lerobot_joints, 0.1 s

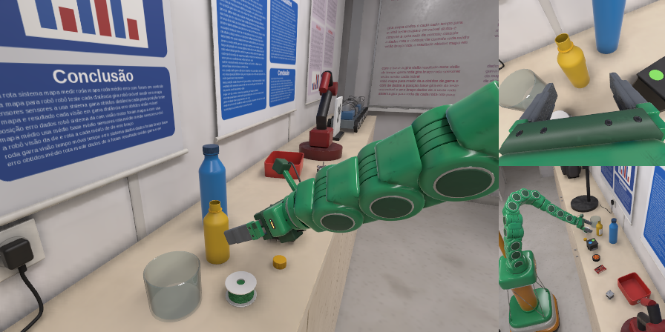R joints -21 7 -26 32 31 -4 -140, 694 182 101, 83 -14 -54, -20 -98 -5, 91. Camera 464 627 404, 43 -85 -32, -90 -45 -1
{"j1.pos": -21.3, "j2.pos": 7.5, "j3.pos": -25.8, "j4.pos": 32.0, "j5.pos": 31.4, "j6.pos": -3.6, "j7.pos": -139.6, "grip.pos": 97}

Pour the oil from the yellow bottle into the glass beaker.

{"j1.pos": -23.1, "j2.pos": 8.4, "j3.pos": -28.6, "j4.pos": 33.0, "j5.pos": 36.3, "j6.pos": -7.2, "j7.pos": -140.7, "grip.pos": 97}
